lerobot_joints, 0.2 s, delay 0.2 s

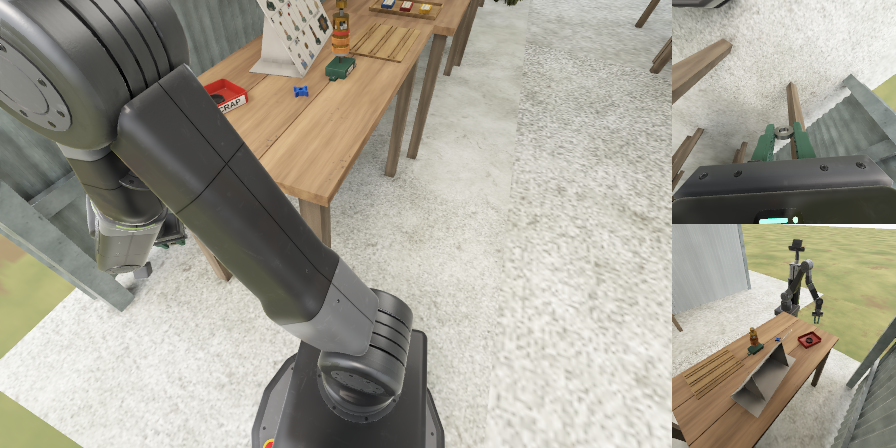R joints -84 38 105 -41 31 90, 236 470 721, 36 18 -92, -46 89 -1, 25. Torso joints 267. Base. Head 11 51. Camera -96 17 1303, 62 12 -78, 20 -98 0
{"j1.pos": -83.7, "j2.pos": 37.9, "j3.pos": 104.8, "j4.pos": -40.9, "j5.pos": 30.6, "j6.pos": 90.5, "grip.pos": 23, "t1.pos": 267.1, "forward.pos": 0.0, "left.pos": 0.0, "turn_left.pos": 0.0, "pan.pos": 11.5, "tilt.pos": 51.1}

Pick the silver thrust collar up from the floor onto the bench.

{"j1.pos": -84.8, "j2.pos": 24.7, "j3.pos": 110.8, "j4.pos": -49.5, "j5.pos": 38.1, "j6.pos": 98.2, "grip.pos": 0, "t1.pos": 267.1, "forward.pos": 0.0, "left.pos": 0.0, "turn_left.pos": 0.0, "pan.pos": 11.5, "tilt.pos": 51.1}
